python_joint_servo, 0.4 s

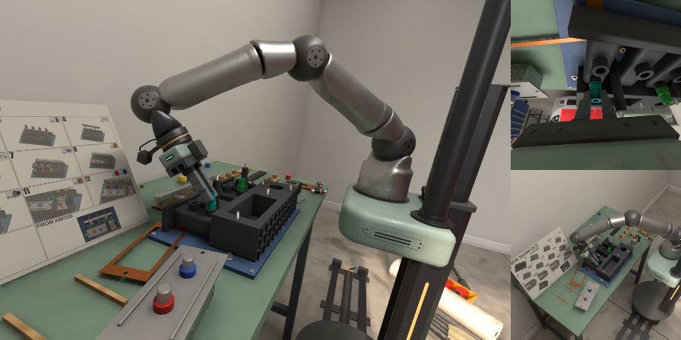R joints -43 56 -2 63 18 96 22, 408 412 108, -60 -14 -79, 25 -97 -2, 17. Torso joints 544. Base. Camera 136 852 311, 35 -90 -26, -91 -39 12
arm.servo_j([-0.745, 0.979, -0.039, 1.098, 0.322, 1.673, 0.381])
arm.gripper.move(0.017)
torso.move(0.544)
base.move(0.000, 0.000, 0.000)

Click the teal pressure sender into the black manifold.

arm.servo_j([-0.744, 0.980, -0.039, 1.091, 0.322, 1.678, 0.383])
arm.gripper.move(0.032)
